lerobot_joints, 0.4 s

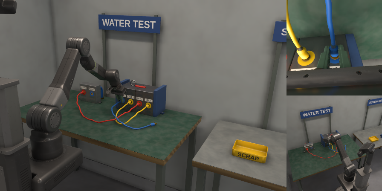R joints -5 54 66 -6 35 13, 768 -18 81, 42 -2 -91, 7 100 1, 17. Torso joints 433. Base. Camera -797 -866 712, 87 37 -32, 40 -92 2
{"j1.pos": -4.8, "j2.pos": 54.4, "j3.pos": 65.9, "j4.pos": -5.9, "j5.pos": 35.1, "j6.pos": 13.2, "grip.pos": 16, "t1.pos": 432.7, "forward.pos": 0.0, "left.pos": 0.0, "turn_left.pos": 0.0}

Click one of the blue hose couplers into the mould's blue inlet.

{"j1.pos": -4.8, "j2.pos": 54.5, "j3.pos": 65.8, "j4.pos": -6.0, "j5.pos": 35.2, "j6.pos": 13.3, "grip.pos": 35, "t1.pos": 432.7, "forward.pos": -0.7, "left.pos": 0.0, "turn_left.pos": 0.0}
